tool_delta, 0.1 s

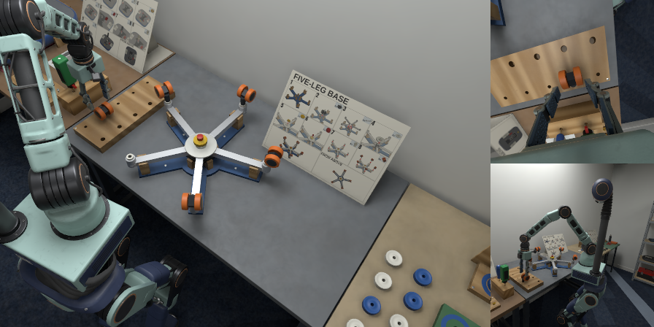R -493 973 989, -3 100 3, -60 0 -80, 61. Base. Camera 1091, 3 80 59, 100 -4 0

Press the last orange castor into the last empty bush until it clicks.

R501501519500500500500 B500500500
